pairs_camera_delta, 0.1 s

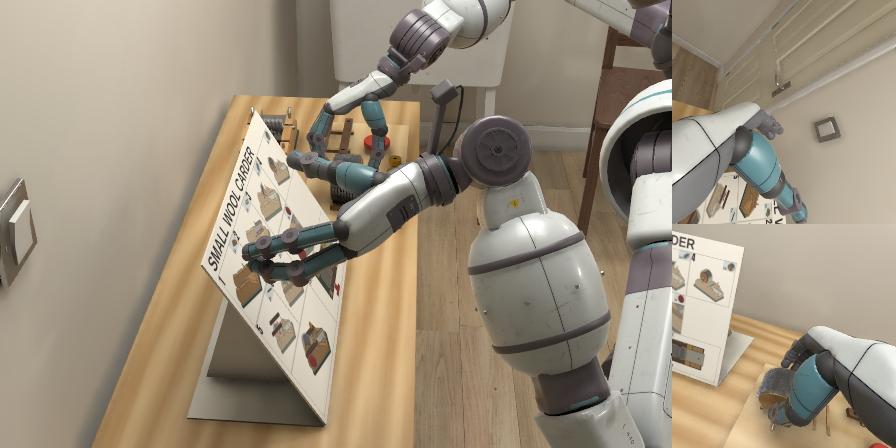R 23 -114 1673, -4 98 22, -100 -6 8, 68, tips 21 14 153, 30 102 154, 5 102 155. L -65 -19 1065, -92 -8 39, 30 -79 54, 119, tips 21 13 152, 30 -130 154, 6 -130 154. Base. Camera 923, 0 -83 -55

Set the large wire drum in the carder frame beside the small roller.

R: position x=+0 y=+0 z=+0 grip=-1 thumb thumb_x=+0 thumb_y=+2 thumb_z=+0 index index_x=+0 index_y=-2 index_z=+0 middle middle_x=+0 middle_y=-2 middle_z=+0 | L: position x=+0 y=+0 z=+0 | base forward=+0 left=+0 turn_left=+0.0
